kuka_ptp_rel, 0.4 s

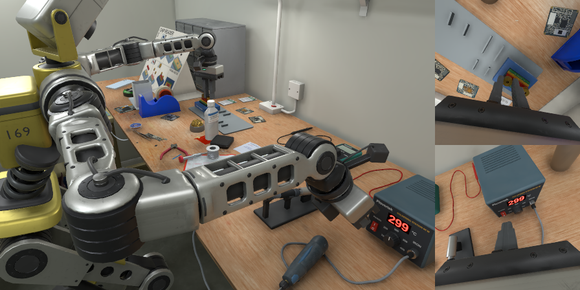R joints 103 97 -103 96 -99 51 12, 455 -562 69, 63 -11 -77, -17 -99 0, 0. L joints 89 34 -80 69 86 -98 -123, 554 225 69, 0 0 -100, -38 92 -1, 19. Torso joints 231. Base. Camera 9 -834 460, 43 78 -46, 87 -49 -2

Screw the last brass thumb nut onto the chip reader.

R: PTP_REL {A1 0.45, A2 0.02, A3 -0.25, A4 0.01, A5 0.00, A6 0.19, A7 -0.04}
L: PTP_REL {A1 0.97, A2 0.10, A3 -1.62, A4 0.02, A5 1.06, A6 0.63, A7 -30.61}
L: GRIP(12.8)
